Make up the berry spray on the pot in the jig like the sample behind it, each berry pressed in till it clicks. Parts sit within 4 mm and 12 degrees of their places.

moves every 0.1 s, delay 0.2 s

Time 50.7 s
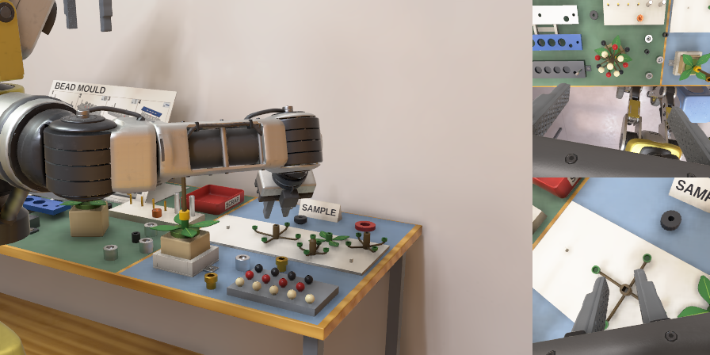C516 R507618589483579559596500527030e511555487 L412524599500600500574500433110e351499576

R500510500
R500520500
R499522500
R500517499
R500509499
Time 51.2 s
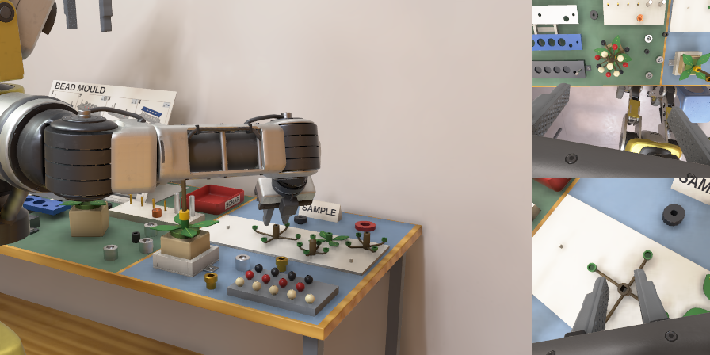C516 R507625589483579559596500528030e510559488 L412524599500600500574500433110e351499576

R500503500
hold
R500500500500500500480
hold
hold
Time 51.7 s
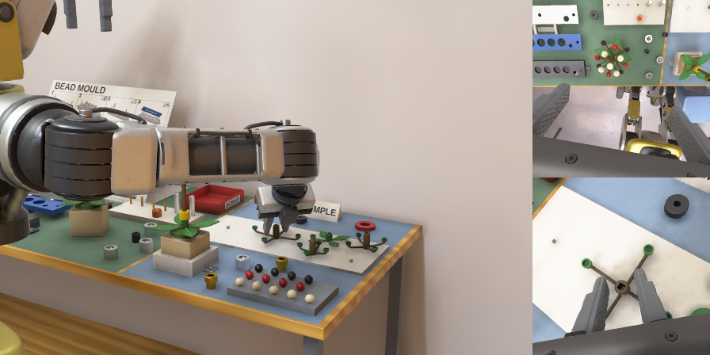C516 R507627589483579559596500528013e510561488 L412524599500600500574500433110e351499576

hold
R500497500500500500496
R499484499
R496470497
R486462491
R477462484e509464483
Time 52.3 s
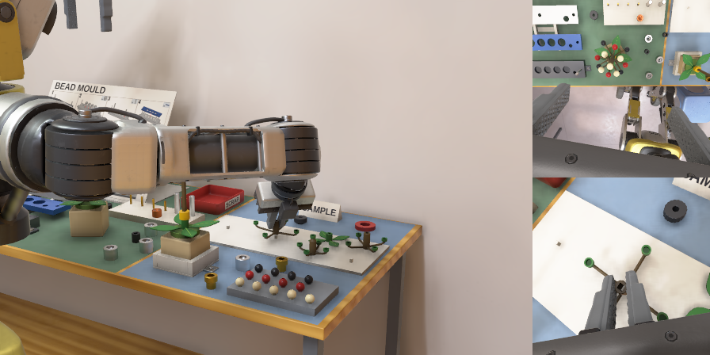C516 R506620588483579560596499527012e511556486 L412524599500600500574500433110e351499576

R471463479e507461482
R469465478e504463483
R468466478e502466482
R468465478e500468483
R469465477e498470484
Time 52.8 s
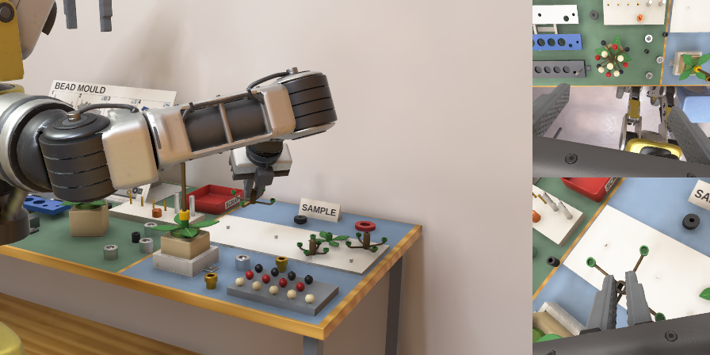C516 R490598577484578560596499527011e514537477 L412524599500600500574500433110e351499576

R469465478e496471485
R469465478499500501496e494472486
R468466478499500501508
R468465478
R470467479500500500490
